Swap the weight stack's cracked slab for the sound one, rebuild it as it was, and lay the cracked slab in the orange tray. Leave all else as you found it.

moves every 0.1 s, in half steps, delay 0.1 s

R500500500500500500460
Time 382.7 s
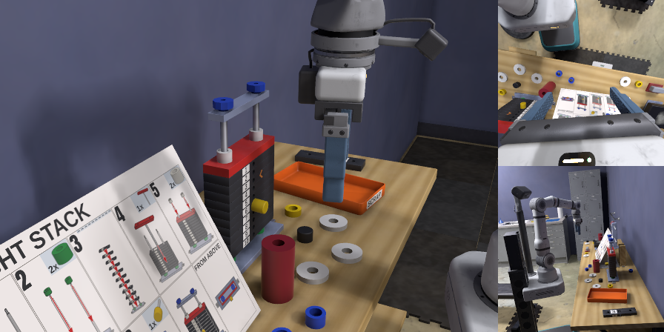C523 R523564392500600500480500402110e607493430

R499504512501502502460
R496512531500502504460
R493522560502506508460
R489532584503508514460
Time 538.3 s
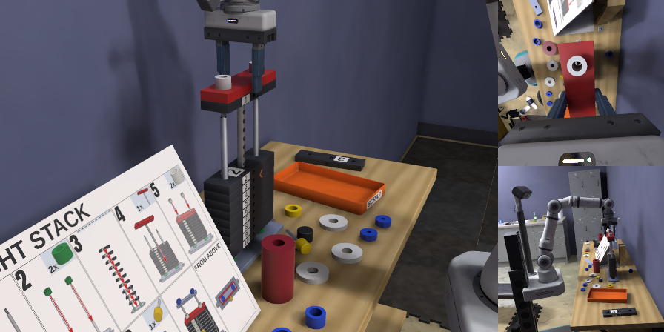C523 R494561476500600500411500545050e581497442

R504498500
R502496499
R502500499
R502486499
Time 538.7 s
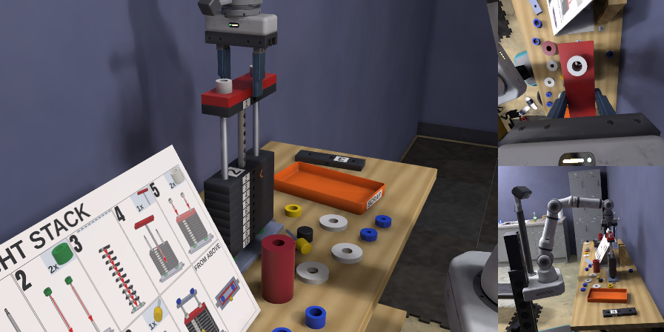C523 R494562476500600500411500545050e581497442

hold
hold
hold
hold
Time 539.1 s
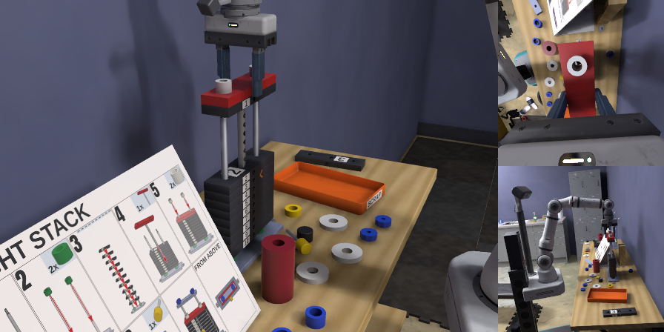C523 R494562476500600500411500545050e581497442

hold
R502484499
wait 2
R502484499
hold
R502490499
R504496498
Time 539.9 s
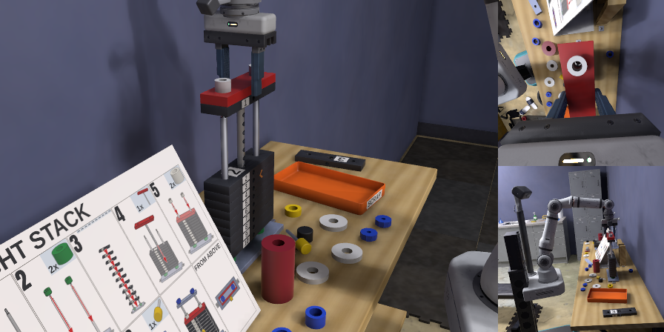C523 R494562476500600500411500545050e581497442

R504498498
R504496498
R504496500
R504498500
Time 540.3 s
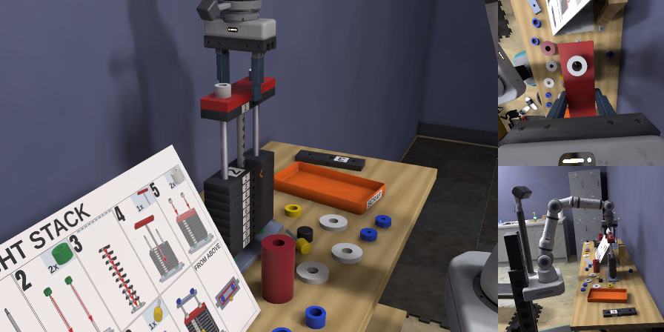C523 R494564476500600500411500545050e581497443

R503498501
R502498499
R502498499
R504498498
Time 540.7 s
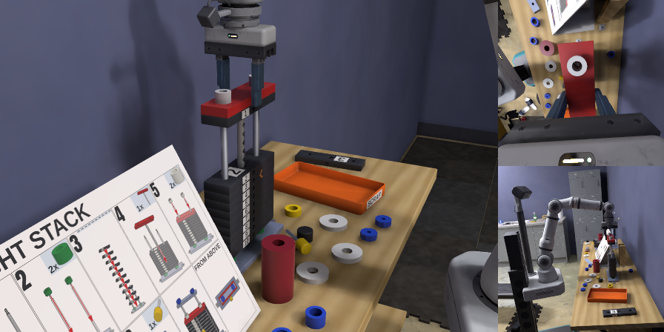C523 R494567476500600500411500545050e580498443

R504498498
R504498498
R502498499
R502496499
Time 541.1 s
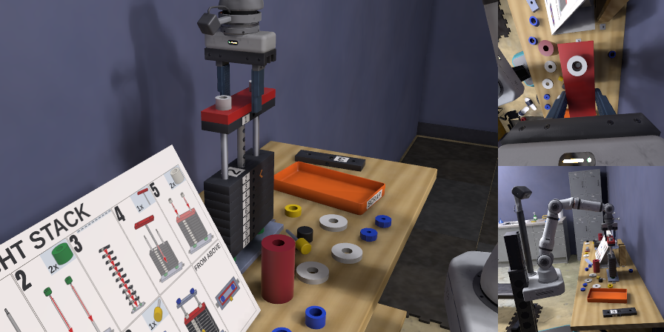C523 R494570476500600500411500545050e580498443

R504496500
R504498500
R504498500
R502498499
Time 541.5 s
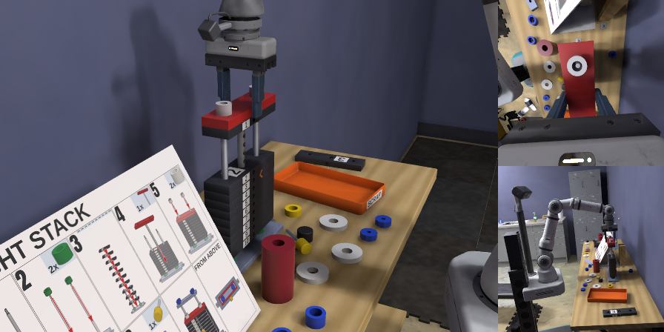C523 R494572477500600500411500545050e580498443

R502498499
R504498498
R504498498
R504496498
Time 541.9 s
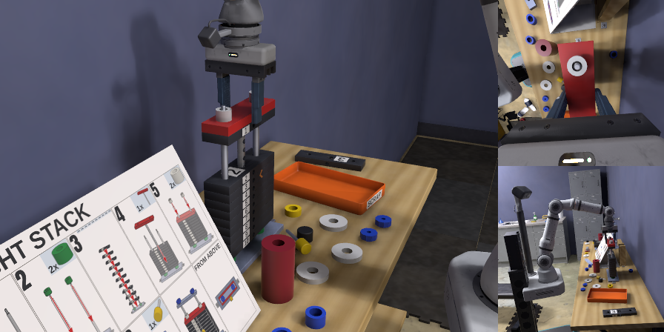C523 R494575477500600500411500545050e579498443

R502498499
R502498499
R503498501
R504496500
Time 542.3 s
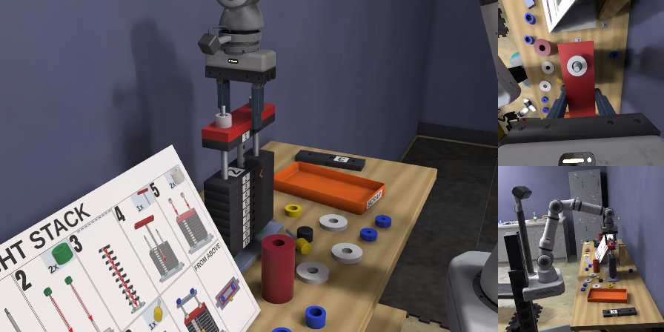C523 R494577477500600500411500545050e579498443

R504496500
R502498499
R502498499
R502498499
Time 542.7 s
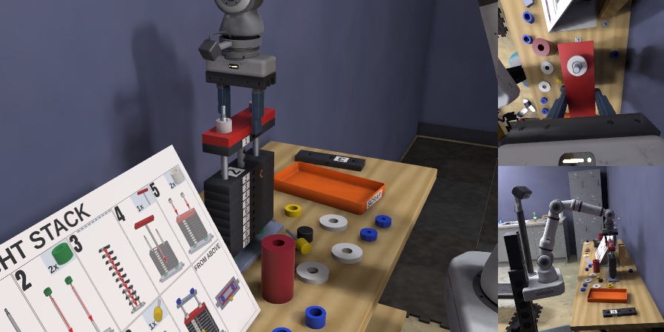C523 R494580477500600500411500545050e578498444

R504496498
R504496498
R502498499
R502498499
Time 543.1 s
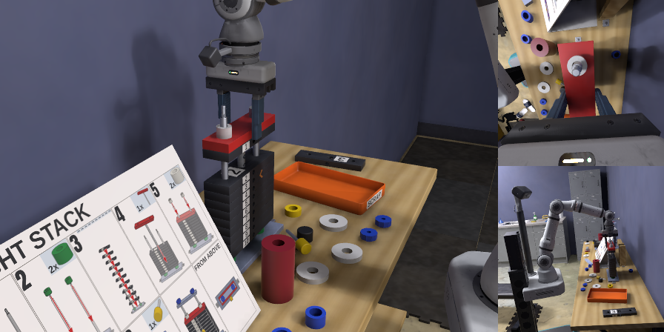C523 R494582477500600500411500545050e578499444

R502498499
R504498500
R504498500
R504498500
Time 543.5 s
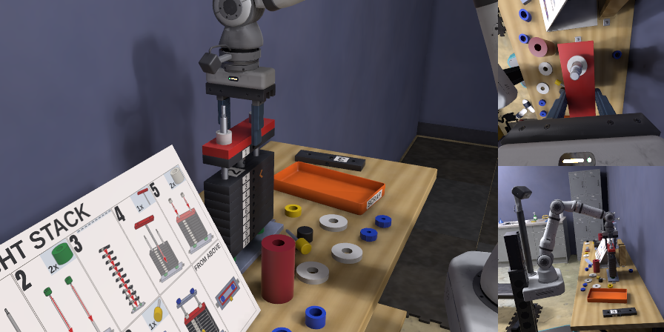C523 R494585477500600500411500545050e577499444

R502496499
R502496499
R502498499
R504498498
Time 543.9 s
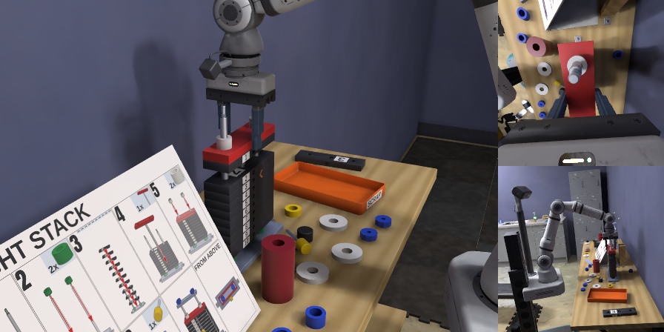C523 R494587477500600500411500545050e577499444

R504498498
R502496499
R502498499
R502498499
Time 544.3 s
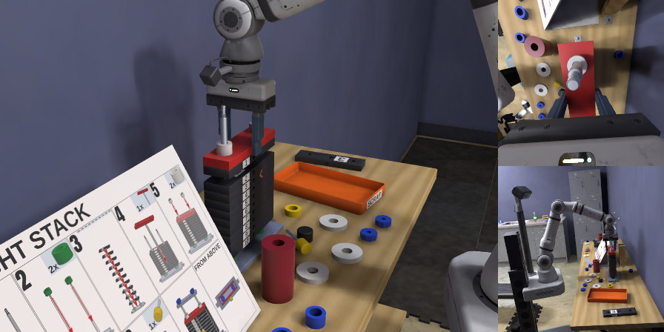C523 R494590477500600500411500545050e576499445

R504498498
R503496501
R503496501
R502496499
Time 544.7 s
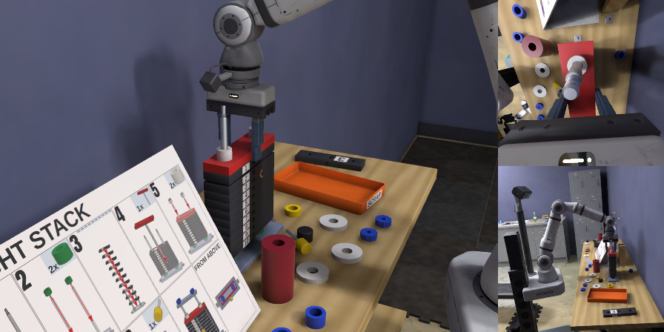C523 R494592477500600500411500545050e575500445

R504494498
hold
R502486499
hold
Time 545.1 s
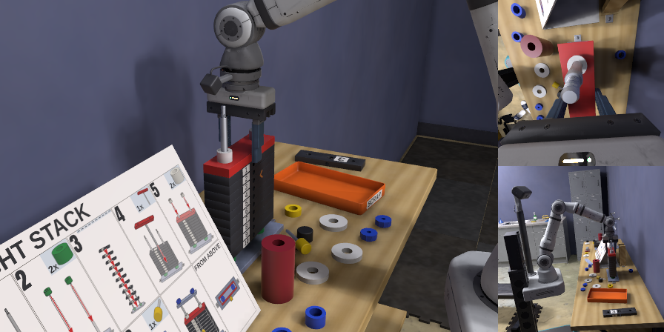C523 R494592477500600500411500545050e575500445

hold
hold
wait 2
R502498499500500500512
hold
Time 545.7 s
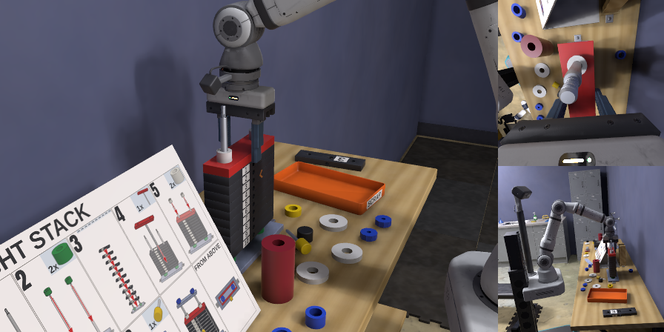C523 R494592477500600500411500545051e575500445

hold
R502502499
hold
R503508501
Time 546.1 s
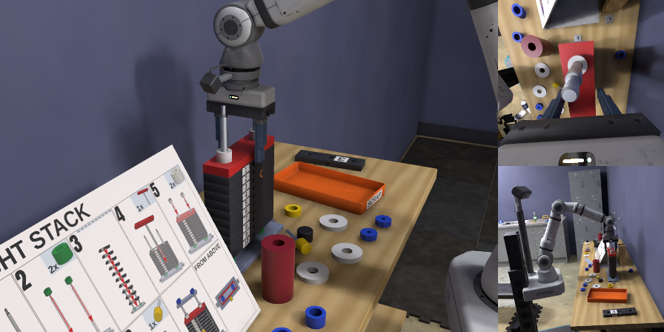C523 R494592477500600500411500545062e575500445

R503516501
R503516501
hold
hold
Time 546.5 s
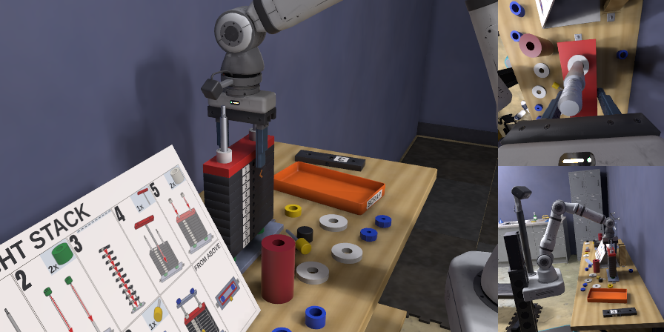C523 R494594477500600500411500545062e574500445

R500500500
hold
hold
hold
R498500501
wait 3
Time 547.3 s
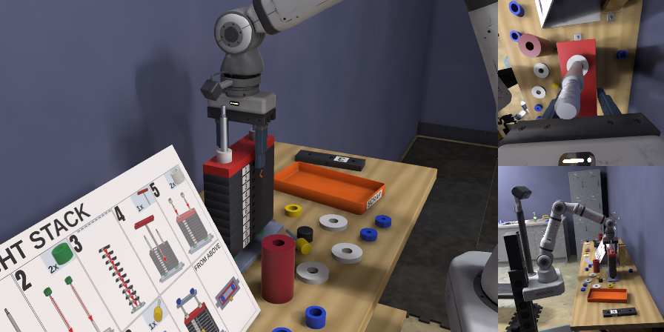C523 R494595477500600500411500545062e574500445

R500498500500500500460
R500500500500500500460
R500500500500500500460
hold
R500498500500500500460
R500498500500500500490
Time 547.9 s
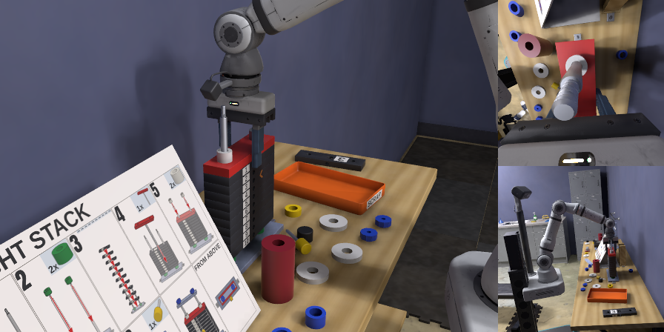C523 R494595477500600500411500545050e574500445

R500498500500500500490
R500498500500500500490
hold
R502494499
R502490499
R502484499
R502480499
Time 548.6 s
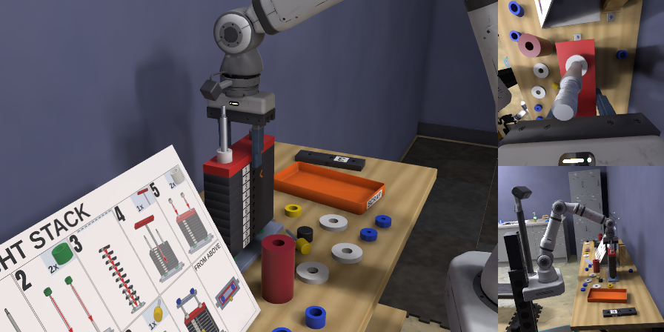C523 R494595477500600500411500545050e574500445

hold
R502480499501500502500
hold
hold
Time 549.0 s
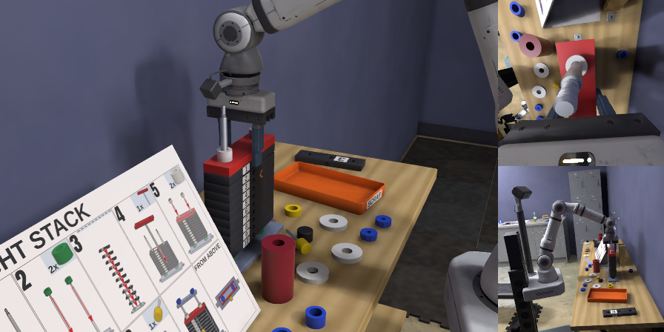C523 R494594477500600500411500545050e574500445

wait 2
R502482499
R502480499
R502478499
R503480501
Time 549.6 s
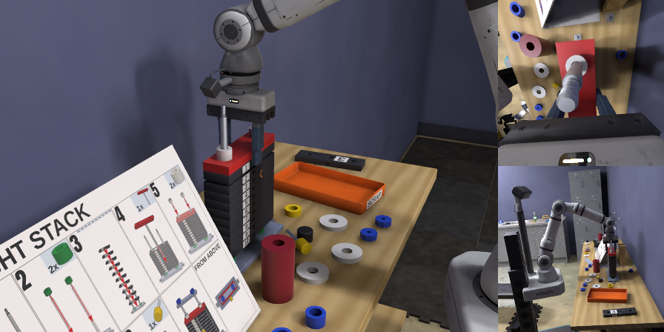C523 R494593477500600500411500545050e575500445

R503468501
R502468499
R502470499
R504480498
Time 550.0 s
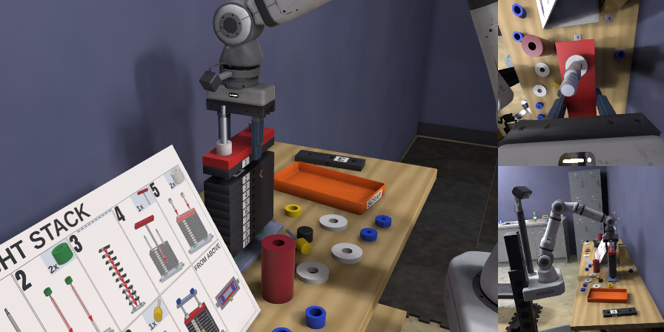C523 R494590477500600500411500545050e575499445

R502480499
R502478499
R502474499
R502474499
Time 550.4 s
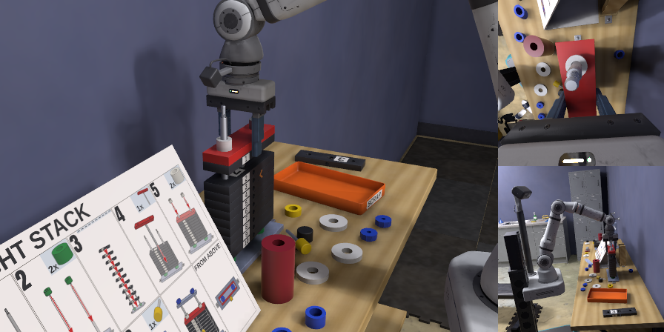C523 R494589477500600500411500545050e576499445

R504474498
R504474498
R502474499
R503472501
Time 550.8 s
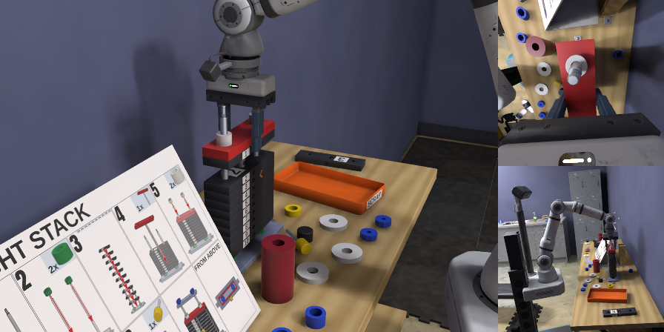C523 R494586477500600500411500545050e577499444

R503474501
R504472498
R504474498
R502472499
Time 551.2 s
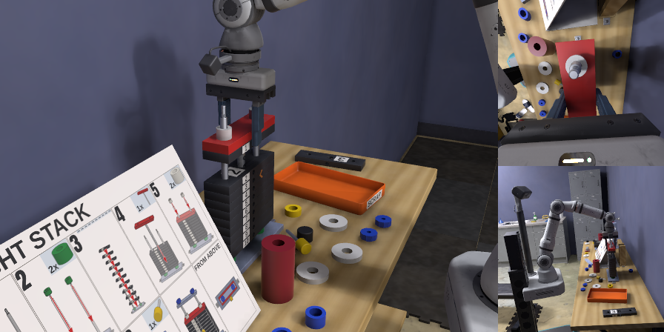C523 R494584477500600500411500545050e577499444

R502474499
R502474499
R504474498
R502472499
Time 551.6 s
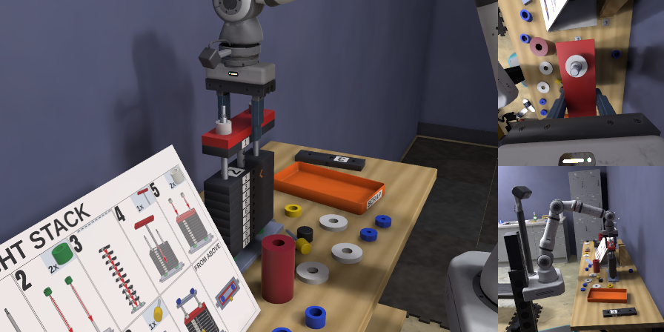C523 R494582477500600500411500545050e578499444

R503472501
R502472499
R504474498
R504474498
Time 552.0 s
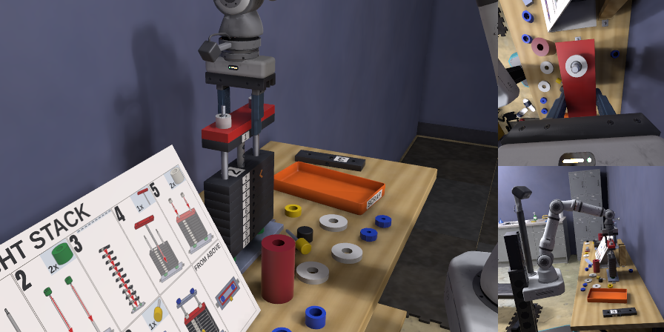C523 R494579477500600500411500545050e578498444

R504474498
R502472499
R502472499
R502474499
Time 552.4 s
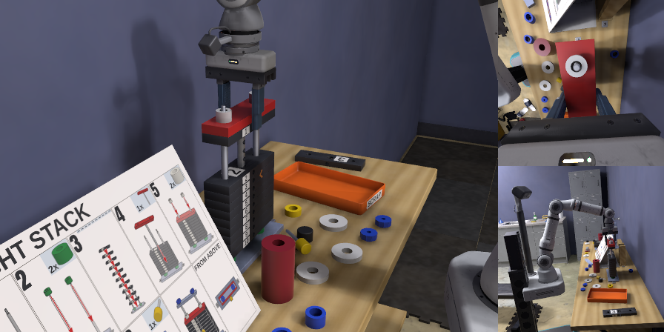C523 R494576477500600500411500545050e579498443

R504474500
R504474500
R502472499
R502474499
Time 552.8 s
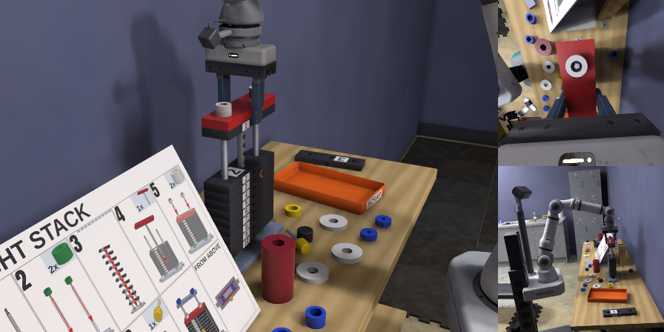C523 R494574477500600500411500545050e580498443

R502474499
R504474498
R504472498
R504472498
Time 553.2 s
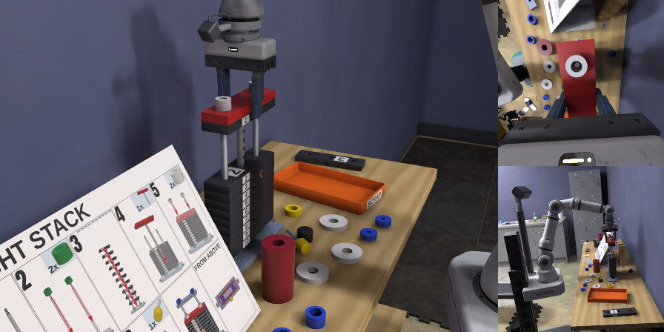C523 R494572477500600500411500545050e580498443

R502472499
R503474501
R502474499
R504474498
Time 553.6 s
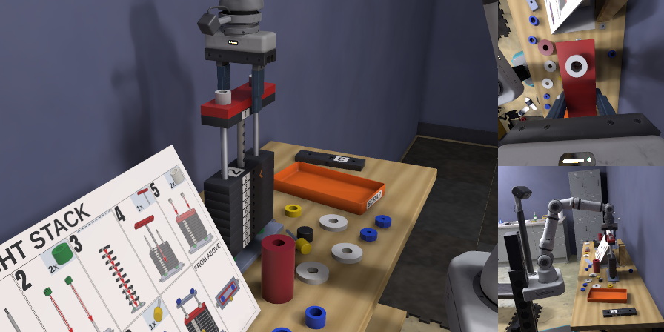C523 R494569477500600500411500545050e580498443

R504472498
R504472498
R503472501
R502474499
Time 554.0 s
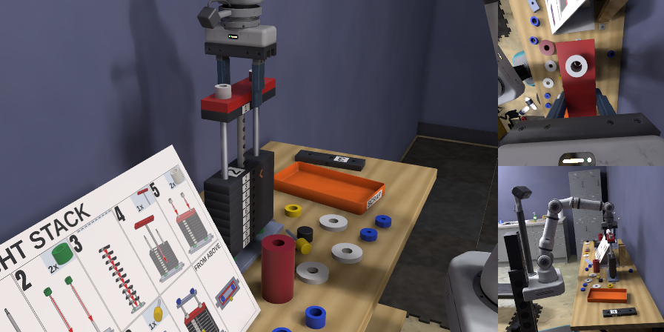C523 R494566477500600500411500545050e581498443

R502474499
R504474498
R504472498
R504472500
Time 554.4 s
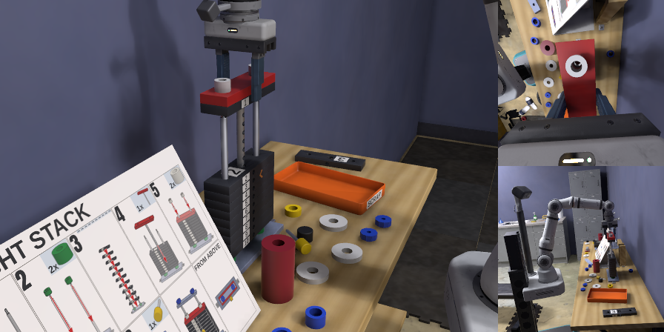C523 R494564477500600500411500545050e581497443

R502472499
R502474499
R504474498
R504474498
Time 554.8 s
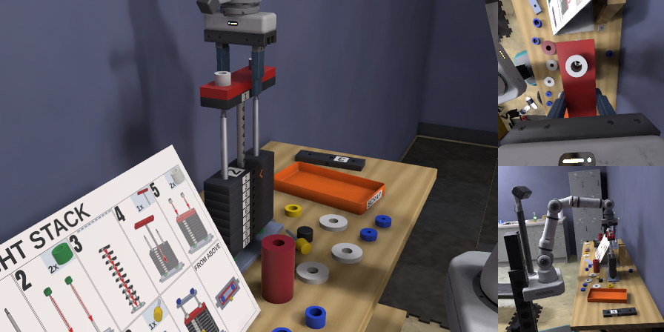C523 R494561477500600500411500545050e581497443

R504472498
R502474499
R502474499
R504476500
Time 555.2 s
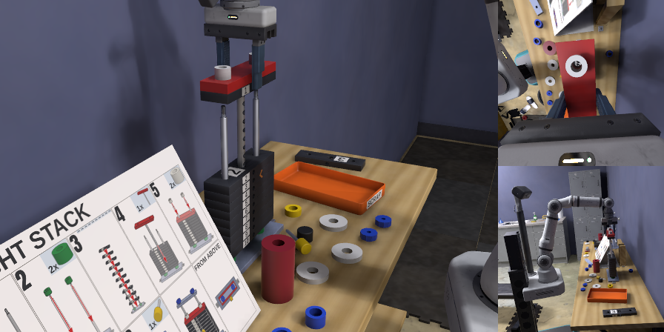C523 R494559477500600500411500545050e581497443

R504478500
hold
hold
hold
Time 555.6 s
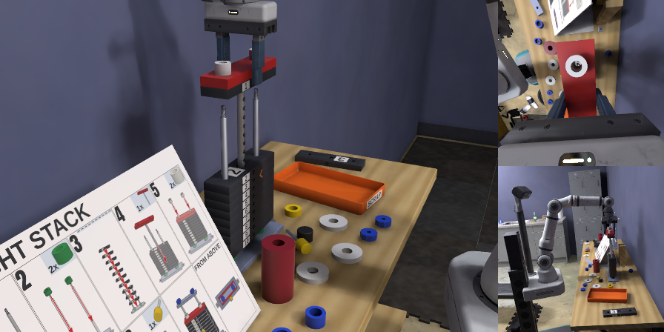C523 R494557477500600500411500545050e581497443

hold
hold
R505486497
hold
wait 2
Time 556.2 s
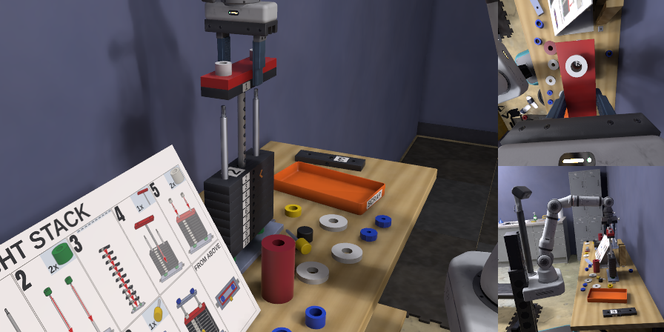C523 R494558477500600500411500545050e581497442

R502470499
R501452497
R487434491
R468434481
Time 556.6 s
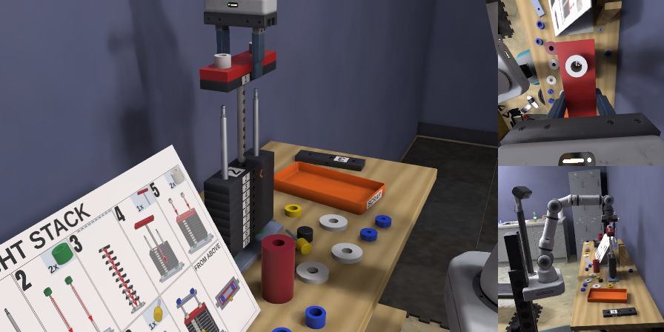C523 R494552476500600500411500545050e580498443

R438450467496500502500
R419472452
R414488443496500505500
R420494435496498505500
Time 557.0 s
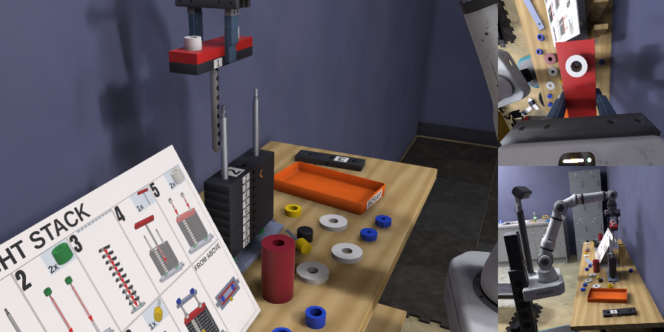C523 R479547468500600498411500545050e568502443

R426496430496498505500
R430498426496500505500
R436502418496500505500
R446504416495498503500
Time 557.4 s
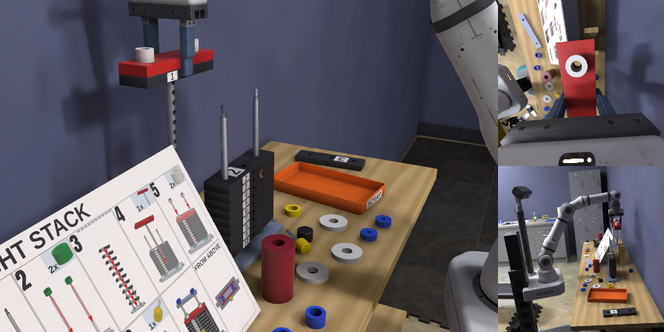C523 R464550453497600495411500545050e556508441

R453512416
R455524422
R456544444501500502500
R455560469503500501500
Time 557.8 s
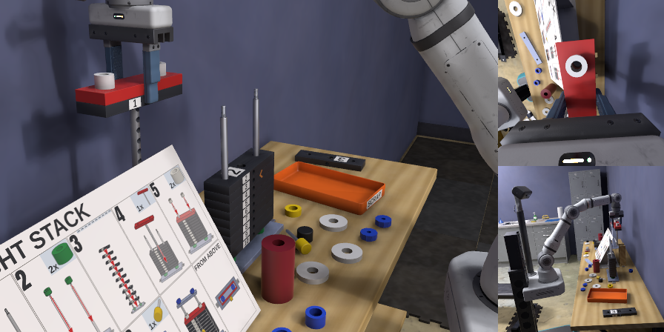C523 R454558438497600494410500544050e548514436

R456574493506500499500
R459578503507500496500
R470580507507500496500
R480580506505500497500
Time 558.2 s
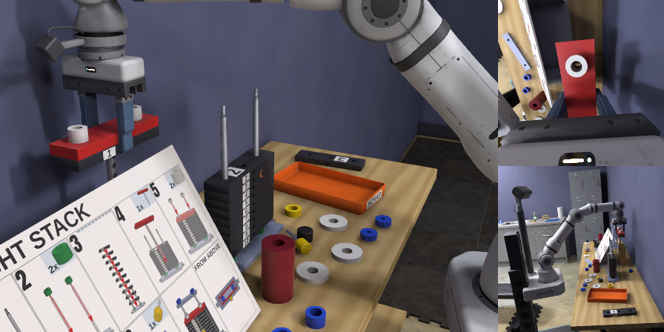C523 R446574437499600498410500544050e541520434

R491574505
R501564502
R505542502501500502500
R507520501
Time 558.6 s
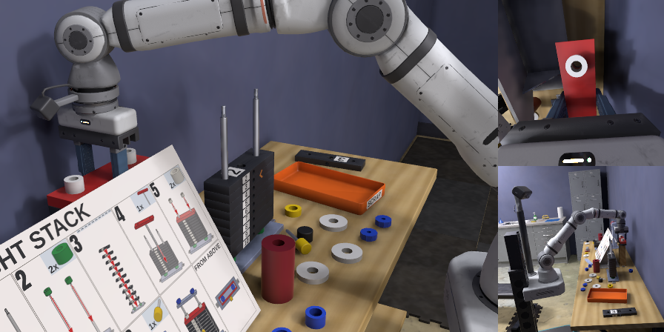C523 R443592437500600500410500544050e536524434

R504498500
hold
hold
R502486499
hold
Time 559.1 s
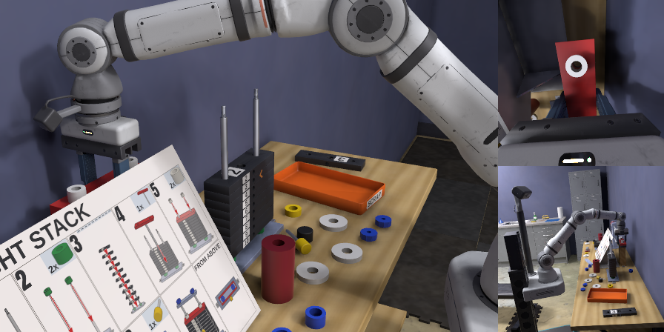C523 R443594437500600500410500544050e536524434

hold
hold
R503484501500500500500
hold
hold
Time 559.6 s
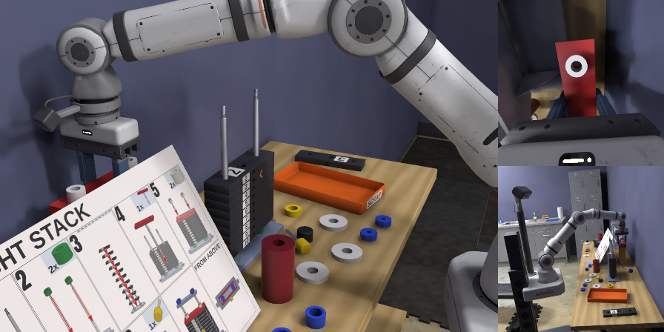C523 R443594437500600500410500544050e536525434

hold
R504486498500500500518
R504498498
R504500500500500500500
hold
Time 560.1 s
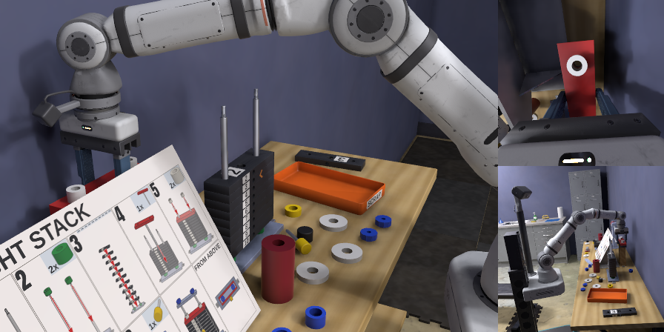C523 R444592437500600500410500544066e536524434

R500504500
R504490500
R503472501
R502438504
